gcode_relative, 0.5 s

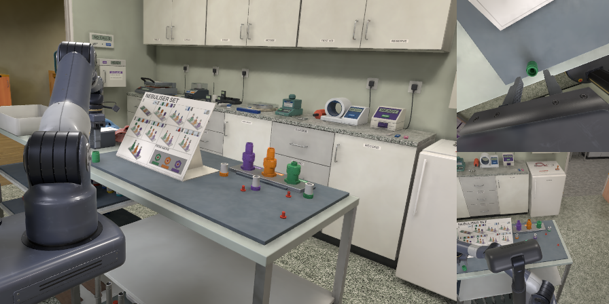R 428 515 87, 0 0 -100, -15 -99 0, 45. Base. Camera -262 -725 421, 75 62 -25, 65 -76 6

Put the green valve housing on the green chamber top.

G91 G1 X3.0 Y0.3 Z-21.5
